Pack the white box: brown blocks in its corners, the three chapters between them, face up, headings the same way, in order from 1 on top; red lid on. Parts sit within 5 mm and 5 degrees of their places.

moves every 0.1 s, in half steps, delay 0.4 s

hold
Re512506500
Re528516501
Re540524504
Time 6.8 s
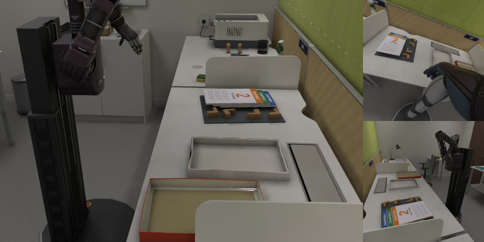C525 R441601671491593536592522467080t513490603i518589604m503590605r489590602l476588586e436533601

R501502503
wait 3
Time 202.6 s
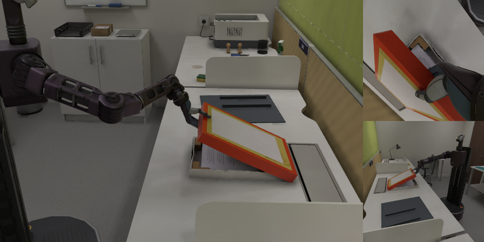C525 R521653590596527498473596493017t512525604i518559604m504550604r490552601l477562591e438622551

R481542505503504521500i500498501r500502500l500494503e504490509
R483540504505504522500i500498501r500501500e503496514
R486538503505504522500i500497501l499496502e505498519
R489536503505504519500i500495500
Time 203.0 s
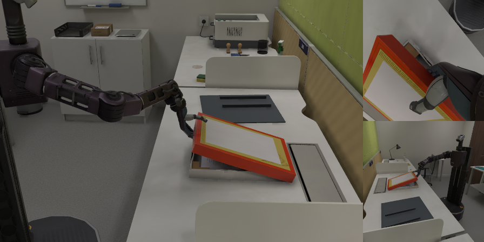C525 R515663591592540496460591496064t513502604i518586604m504572605r490573602l478583588e438620550

R492532502505502519500i500492500
R494530501503502521500i500493500
R497526501503504521500
R498520503503504518500l501501500
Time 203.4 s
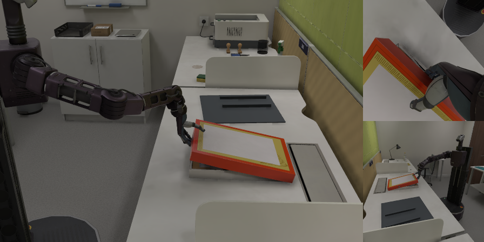C525 R513672591585553495447585501062t513504605i518583606m504574605r490575602l477577591e439619553

R492510502502502515500i500498500
R487506502502502513500
R486512500e502496504
R490522501e501500503
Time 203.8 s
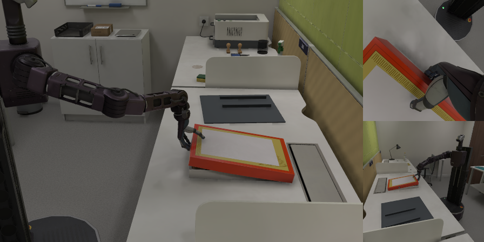C525 R512678591576564495436576504058t513504605i518576606m504574605r490575602l476576591e440620559

R493526500
R494526501
R494522501
R494518501
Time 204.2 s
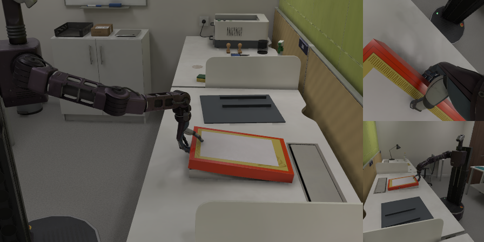C525 R510681591571570494430572506058t513504605i518575605m504575605r490575602l478576591e440620563

R479512503
R462502505
R451480503
R451458503e499468441
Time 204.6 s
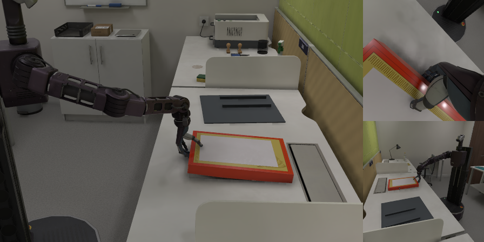C525 R509686591571570494430572506058t513504605i518575605m504575605r490575602l478576591e440622563

R457430504e507442448
R460410503e510420454
R467400503e509414466
R476404501e506416475
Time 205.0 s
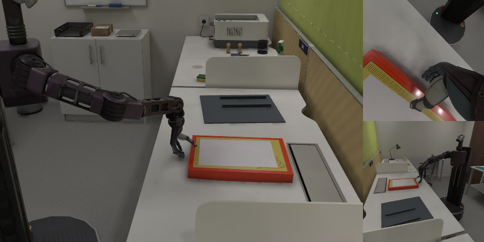C525 R502685592572570494431572506058t513504605i518574606m504575605r490575602l478576591e439623557

R485436502e503440488
R493470500e500474493
Re502496501
hold
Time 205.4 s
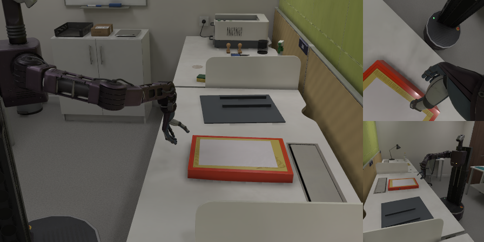C525 R495669593572569495431572506058t513504605i518574606m504575605r490575602l478576591e440609548

hold
hold
hold
hold
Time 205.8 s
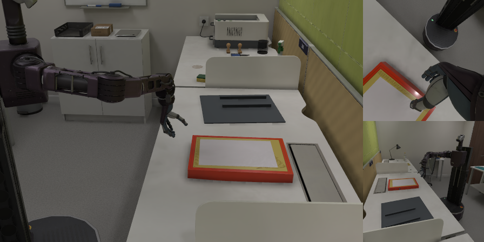C525 R494663592571570494430572506058t513504605i518574606m504575605r490575602l478576591e440602546

hold
hold
hold
hold
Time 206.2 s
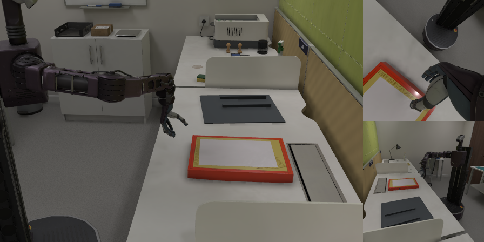C525 R494663592571570494430572506058t513504605i518574606m504575605r490575602l478576591e441602546

hold
hold
hold
hold
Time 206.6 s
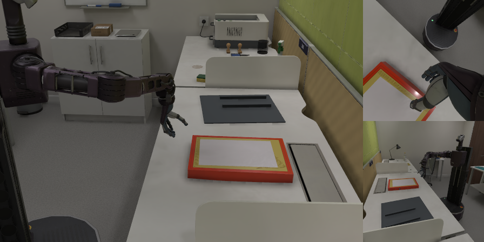C525 R494663592571570494430572506058t513504605i518574606m504575605r490575602l478576591e441602546

done
